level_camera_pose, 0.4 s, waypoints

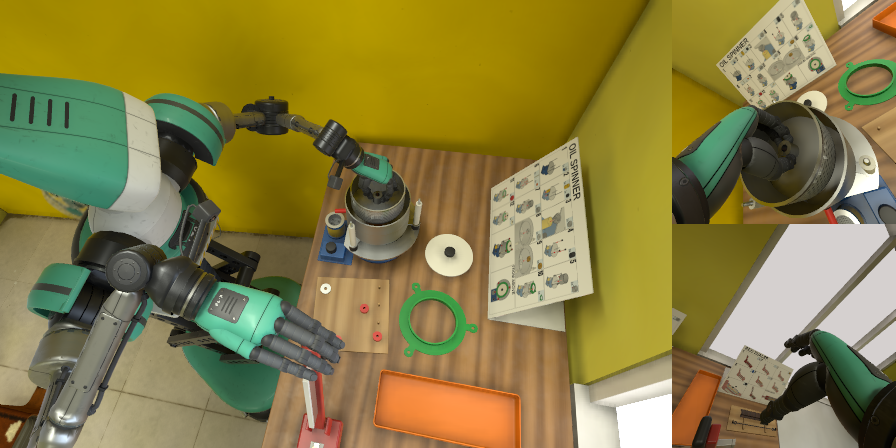R -92 558 148, 46 87 -19, 80 -50 -33, 96, tips 15 -12 123, 21 106 124, 4 106 125, -13 107 122, -28 104 102. L 31 905 599, 0 100 -1, -100 0 10, 16, tips 15 -31 124, 24 -62 125, 6 -62 125, -10 -42 56, -22 -42 51. Base. Camera 1129, -7 86 50, 100 8 0
R477640287546587481580450467096t500500500i500500500m500500500r500500500l500500500 L508726400500600499400500510016t500500500i500500500m500500500r500500500l500500500 B500500500

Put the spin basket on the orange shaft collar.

L508727400499600500400499510001t501485496i499508498m500507497l501500500
